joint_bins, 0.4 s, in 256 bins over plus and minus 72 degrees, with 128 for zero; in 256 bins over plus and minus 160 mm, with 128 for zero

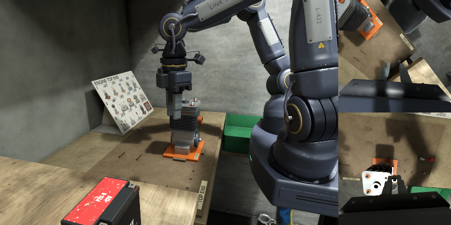R joints -17 29 5 85 -23 74 -161, 482 -113 1067, 0 -1 -100, 19 -98 1, 13. L joints -70 33 -78 106 14 65 33, 405 189 1051, 1 0 -100, -70 71 -1, 26. Torso joints 529. Base. Camera 242 742 1242, 29 -91 -31, -95 -30 -1

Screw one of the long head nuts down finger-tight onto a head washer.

124 127 131 135 128 125 130 0 128 128 128 128 128 128 128 61 128 128 128 128
